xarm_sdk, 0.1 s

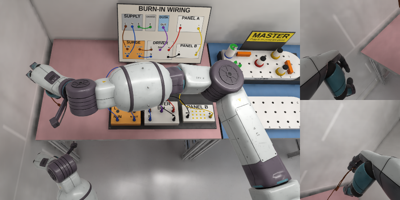R 664 392 471, 35 24 -90, 75 51 43, 56, tips 22 20 153, 34 95 154, 9 96 154. L 479 511 74, -1 1 -100, -49 -87 0, 10, tips 25 -36 133, 26 -80 135, 9 -54 93. Base. Camera 216 198 1201, 38 -18 -91, -28 -96 7
right.set_servo_cartesian([663.5, 391.9, 471.1, 154.8, -0.1, 124.4])
right.set_gripper_position(397)
right.move_thumb(21.5, 19.9, 153.2)
right.move_index(33.9, 95.5, 154.0)
right.move_middle(8.7, 96.4, 154.1)
left.set_servo_cartesian([479.1, 510.8, 73.7, -179.9, 0.6, -29.5])
left.set_gripper_position(72)
left.move_thumb(24.5, -36.5, 132.8)
left.move_index(26.5, -79.7, 135.2)
left.move_middle(8.7, -54.1, 92.7)
base.move(0.0, 0.0, 0.0)

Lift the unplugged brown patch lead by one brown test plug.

right.set_servo_cartesian([665.5, 403.0, 449.2, 154.3, -0.2, 124.5])
right.set_gripper_position(394)
right.move_thumb(21.6, 20.5, 153.2)
right.move_index(34.0, 95.5, 155.0)
right.move_middle(8.7, 95.4, 154.1)
left.set_servo_cartesian([479.3, 510.8, 74.6, -179.8, 0.5, -29.5])
left.move_thumb(24.5, -36.0, 133.0)
left.move_index(26.5, -79.9, 135.2)
left.move_middle(8.7, -54.2, 93.2)
base.move(0.1, -0.1, 0.0)
